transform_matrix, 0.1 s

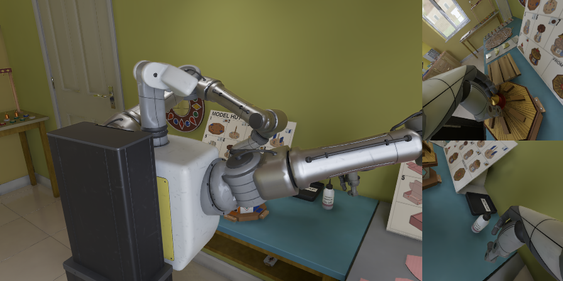R 577 -402 97, 0 0 -100, 82 58 0, 8, tips 17 33 122, 18 68 124, 7 47 80, -11 44 71. L 450 -58 157, 0 0 -100, 11 -99 0, 29, tips 15 -27 134, 25 -72 135, 7 -71 136, -11 -46 61. Base. Camera -507 -497 650, 81 48 -33, 50 -86 -3
right matrix: -0.575 0.818 0.003 0.577 0.818 0.575 0.001 -0.402 -0.001 0.003 -1.000 0.097; gripper: 0.008; thumb: 0.017 0.033 0.122; index: 0.018 0.068 0.124; middle: 0.007 0.047 0.080; ring: -0.011 0.044 0.071
left matrix: 0.994 0.110 0.001 0.450 0.110 -0.994 -0.003 -0.058 0.000 0.003 -1.000 0.157; gripper: 0.029; thumb: 0.015 -0.027 0.134; index: 0.025 -0.072 0.135; middle: 0.007 -0.071 0.136; ring: -0.011 -0.046 0.061
base: 0.000 0.000 0.000

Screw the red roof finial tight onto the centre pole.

right matrix: -0.575 0.818 0.004 0.576 0.818 0.575 0.000 -0.402 -0.002 0.003 -1.000 0.097
left matrix: 0.918 0.396 0.000 0.449 0.396 -0.918 -0.001 -0.057 0.000 0.001 -1.000 0.157; gripper: 0.037; thumb: 0.015 -0.025 0.134; index: 0.026 -0.077 0.135; middle: 0.007 -0.078 0.135; ring: -0.011 -0.043 0.068
